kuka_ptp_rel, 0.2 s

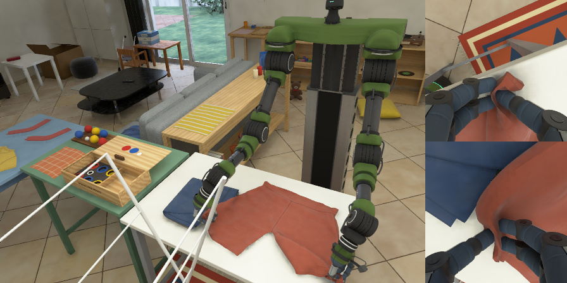R joints 0 41 50 -31 -64 -128, 755 -274 830, 1 0 -100, -70 71 -1, 2, tips 0 -9 143, 12 10 145, -12 9 144. L joints 9 37 54 -153 60 -43, 740 285 808, 0 0 -100, 89 -45 1, 0, tips 0 8 142, 12 -8 144, -12 -7 144. Torso joints 597. Base. Camera 1542 377 1852, -69 -50 -52, -54 84 -9

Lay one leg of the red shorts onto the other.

R: PTP_REL {A1 0.00, A2 0.03, A3 -0.08, A4 -0.01, A5 0.04, A6 0.02}
R: GRIP(0.0)
L: PTP_REL {A1 -0.10, A2 0.01, A3 -0.11, A4 0.11, A5 -0.54, A6 -0.19}
